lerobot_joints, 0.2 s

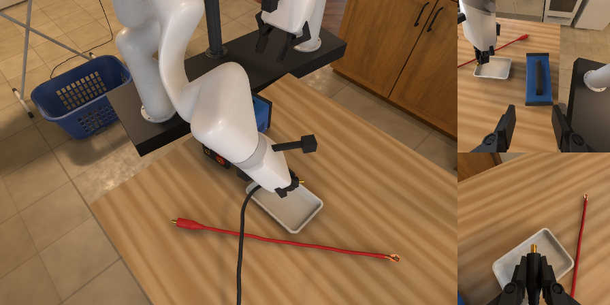R joints 22 11 -20 120 51 46 -99, 598 -224 911, 23 51 -83, 91 -42 0, 20. L joints 33 -15 17 131 34 34 -46, 356 -90 1053, 16 -57 -80, -96 -28 1, 54. Camera 840 -497 1492, -52 29 -80, 54 84 -5
{"right_j1.pos": 21.7, "right_j2.pos": 11.3, "right_j3.pos": -20.4, "right_j4.pos": 119.6, "right_j5.pos": 51.2, "right_j6.pos": 45.6, "right_j7.pos": -98.9, "right_grip.pos": 23, "left_j1.pos": 33.3, "left_j2.pos": -15.3, "left_j3.pos": 17.1, "left_j4.pos": 131.1, "left_j5.pos": 33.8, "left_j6.pos": 33.7, "left_j7.pos": -45.9, "left_grip.pos": 60}

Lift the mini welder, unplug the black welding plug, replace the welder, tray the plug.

{"right_j1.pos": 21.1, "right_j2.pos": 15.0, "right_j3.pos": -19.0, "right_j4.pos": 120.6, "right_j5.pos": 55.2, "right_j6.pos": 42.4, "right_j7.pos": -102.8, "right_grip.pos": 0, "left_j1.pos": 33.2, "left_j2.pos": -15.2, "left_j3.pos": 17.2, "left_j4.pos": 130.9, "left_j5.pos": 33.7, "left_j6.pos": 33.8, "left_j7.pos": -45.8, "left_grip.pos": 60}
